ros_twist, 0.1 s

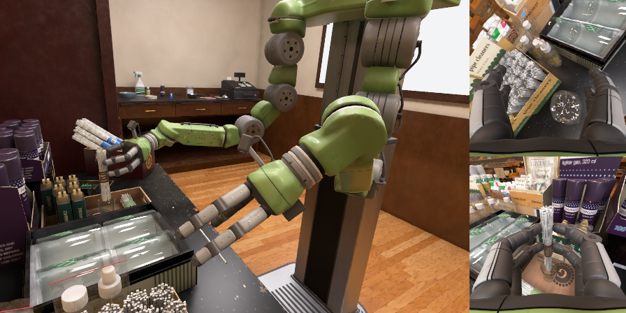R 708 -168 166, 85 49 -21, 50 -87 0, 14, tips 18 -15 145, 18 15 144, -18 14 145, -18 -15 145. L 609 317 208, 72 -28 -64, -64 -64 -43, 126, tips 18 74 147, 18 -74 147, -18 -74 147, -18 74 147. Camera 760 623 441, -49 -82 -31, -86 50 5

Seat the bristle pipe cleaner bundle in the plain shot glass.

right_twist: {linear: {x: 0.001, y: -0.001, z: -0.100}, angular: {x: 0.00, y: 0.00, z: 0.00}}
right_gripper: {position: 0.000}
right_thumb: {thumb_x: 0.000, thumb_y: 0.000, thumb_z: 0.000}
right_index: {index_x: 0.000, index_y: 0.000, index_z: 0.000}
right_middle: {middle_x: 0.000, middle_y: 0.000, middle_z: 0.000}
right_ring: {ring_x: 0.000, ring_y: 0.000, ring_z: 0.000}
left_twist: {linear: {x: 0.000, y: 0.000, z: 0.000}, angular: {x: 0.00, y: 0.00, z: 0.00}}
left_gripper: {position: 0.126}
left_thumb: {thumb_x: 0.000, thumb_y: 0.000, thumb_z: 0.000}
left_index: {index_x: 0.000, index_y: 0.000, index_z: 0.000}
left_middle: {middle_x: 0.000, middle_y: 0.000, middle_z: 0.000}
left_ring: {ring_x: 0.000, ring_y: 0.000, ring_z: 0.000}
